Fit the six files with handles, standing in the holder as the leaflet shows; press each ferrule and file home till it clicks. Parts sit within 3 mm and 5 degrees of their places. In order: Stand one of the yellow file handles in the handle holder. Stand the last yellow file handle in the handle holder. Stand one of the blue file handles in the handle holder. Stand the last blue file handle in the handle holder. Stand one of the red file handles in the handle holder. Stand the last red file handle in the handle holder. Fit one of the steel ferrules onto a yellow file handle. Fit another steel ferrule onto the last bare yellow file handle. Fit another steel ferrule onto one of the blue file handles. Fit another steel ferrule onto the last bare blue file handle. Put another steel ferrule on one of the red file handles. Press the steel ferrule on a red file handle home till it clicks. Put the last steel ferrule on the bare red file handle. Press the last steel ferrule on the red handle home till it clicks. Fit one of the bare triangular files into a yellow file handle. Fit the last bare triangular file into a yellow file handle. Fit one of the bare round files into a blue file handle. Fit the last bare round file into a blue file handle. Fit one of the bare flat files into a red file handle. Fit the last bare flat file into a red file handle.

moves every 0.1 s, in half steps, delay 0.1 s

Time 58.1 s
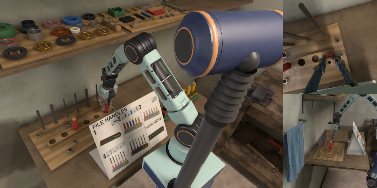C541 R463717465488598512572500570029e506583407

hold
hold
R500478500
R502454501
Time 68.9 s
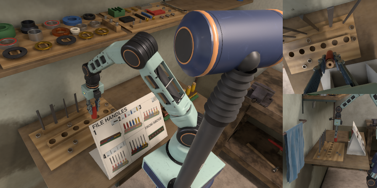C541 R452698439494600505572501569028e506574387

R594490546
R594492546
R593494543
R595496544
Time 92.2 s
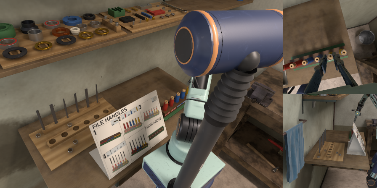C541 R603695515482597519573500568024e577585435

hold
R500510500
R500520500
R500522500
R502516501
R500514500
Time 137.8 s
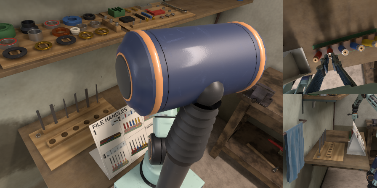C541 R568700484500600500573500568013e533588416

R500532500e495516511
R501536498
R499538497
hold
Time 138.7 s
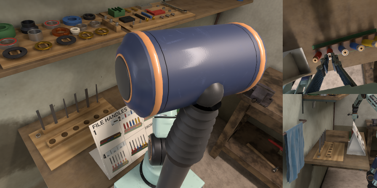C541 R568700484500600500573500568015e532588416

hold
R500500500
R500516500
R500526500500500500462
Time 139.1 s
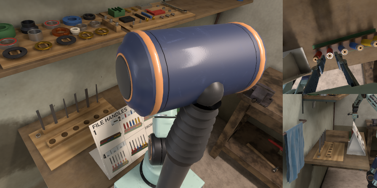C541 R568699484500600500573500568038e532588415

R500518500
hold
hold
hold
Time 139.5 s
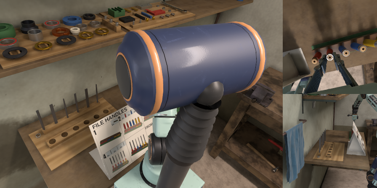C541 R568703484500600500573500568025e532589417

hold
hold
R500494500
R500490500
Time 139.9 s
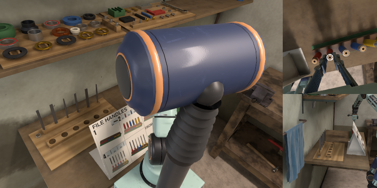C541 R568703484500600500573500568024e532589416

R500492500
R500496500
hold
hold
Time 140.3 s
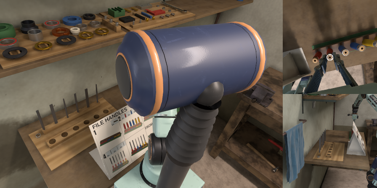C541 R568701484500600500573500568024e532588416

hold
R500506500
R500510500
R500508500
R500504500500500500514
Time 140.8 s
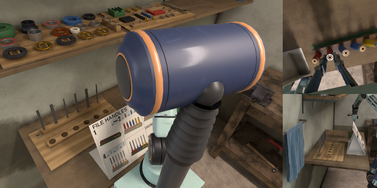C541 R568702484500600500573500568024e532589416

hold
hold
hold
R497500501
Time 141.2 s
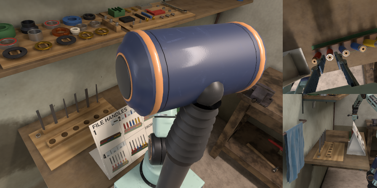C541 R568703484500600500573500568038e532589417

R484496513
R464490524
R436488523500502500500
R415488511502504501500
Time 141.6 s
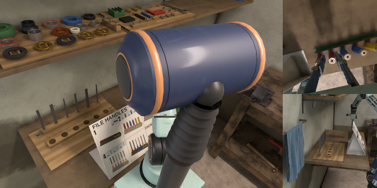C541 R562701487500600500573500568038e531590417

R404490491502506501500
R400492475502508501500e440472468
R401496462502508501500
R403498456502510501500
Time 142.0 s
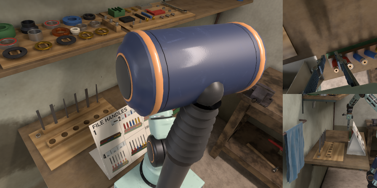C541 R541699484500600502577499564038e519585412

R407498454502512501500
R406500451504514502500
R408500450504516502500
R407500447504516502500
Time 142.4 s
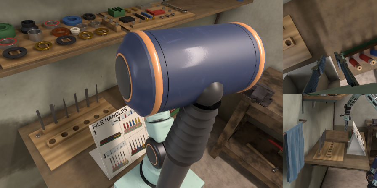C541 R520699474500600505583498556038e509578402

R411500449504516502500
R412500447504518502500e454484450
R410502446504520502500
R408502445504520502500
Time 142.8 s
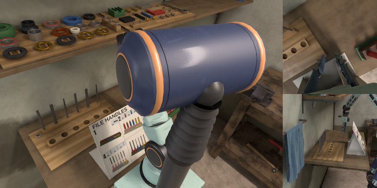C541 R500699462500600508590497544038e499573390

R412502447504520502500
R412502447504520502500
R410502446504520502500
R409502448506520501500
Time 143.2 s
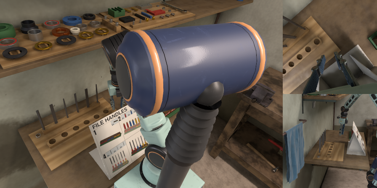C541 R480700450500599512595496530038e490571379

R408504445506522501500
R410504446506522502500e452514440
R411502449506520502500
R407502449506520502500
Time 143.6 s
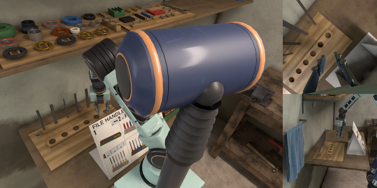C541 R459700438501599516599496513038e480572365

R410504451504520502500
R407506449504520502500
R408506450506518501500
R406506451506518501500
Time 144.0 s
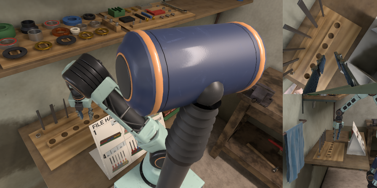C541 R439701426503598519600497498038e470578353

R405506453504518502500
R406506455504516502500e461548455
R404508459504514502500e461554459
R402510460504514502500
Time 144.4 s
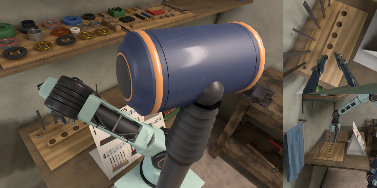C541 R418702416506597522599498485038e461588341

R401512466504512502500
R401514473503510503500
R398518480503508503500
R398524489503506503500
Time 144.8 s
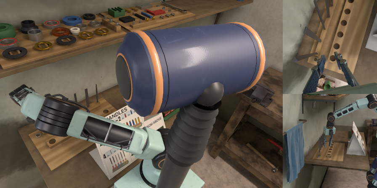C541 R396705408507597524597499476038e452601337

R406536501501504503500
R422546514501504503500
R449554522
R476550520
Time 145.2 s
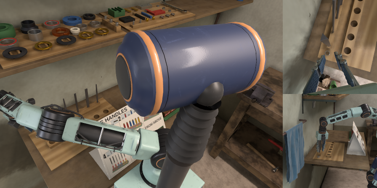C541 R377714409508596525596499472038e445621346

R492532514
R498514506
hold
hold
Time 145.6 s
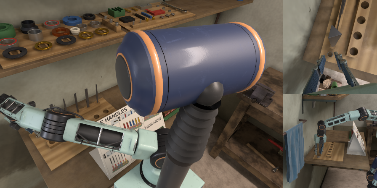C541 R375720411507597525596500472038e443628351

hold
hold
R502516501
R503530503
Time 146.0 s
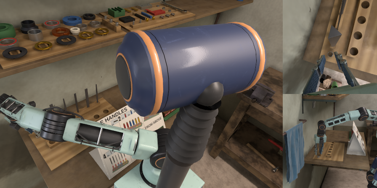C541 R375720411507597525596500472038e444628351

R503532503
R500526504
R500518504
R501512503500500500462
